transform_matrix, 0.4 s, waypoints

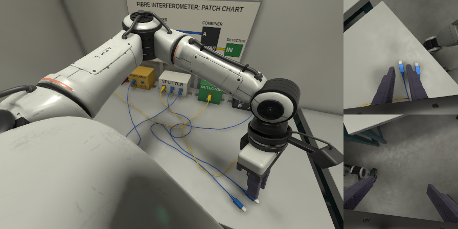R 283 -543 233, 0 0 -100, 0 -100 0, 128. L 372 -14 59, -3 -30 -95, -99 10 0, 27. Base. Head 45 45. Camera 128 58 454, 50 50 -71, 71 -71 0
right matrix: 1.000 0.000 -0.001 0.283 0.000 -1.000 -0.001 -0.543 -0.001 0.001 -1.000 0.233; gripper: 0.128
left matrix: -0.100 -0.995 -0.031 0.372 -0.947 0.104 -0.304 -0.014 0.305 -0.001 -0.952 0.059; gripper: 0.027
base: 0.000 0.000 0.000
head: 0.787 0.787

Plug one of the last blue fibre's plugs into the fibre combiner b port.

right matrix: 1.000 0.000 0.000 0.283 0.000 -1.000 0.000 -0.543 0.000 0.000 -1.000 0.233
left matrix: -0.049 -0.999 -0.014 0.369 -0.951 0.051 -0.306 -0.014 0.307 -0.002 -0.952 0.019
